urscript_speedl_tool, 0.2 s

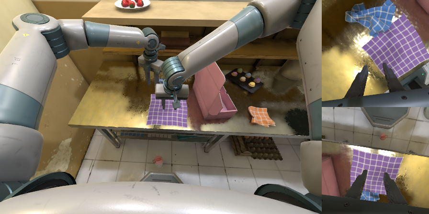R 45 492 351, 1 98 18, -100 0 4, 48. L -50 499 518, -1 100 -1, 84 0 -55, 43. Base. Head 3 54. Camera 672, 0 82 58, 100 0 0

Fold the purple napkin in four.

speedl(in_tool([0.023, 0.009, 0.125, 0.01, -0.08, 0.03]), a=5) # right
rq_move(160) # right
speedl(in_tool([0.073, 0.060, 0.119, 0.00, 0.00, -0.45]), a=5) # left
rq_move(169) # left
set_base([0.000, 0.000, 0.00])
set_head([0.00, 0.00])
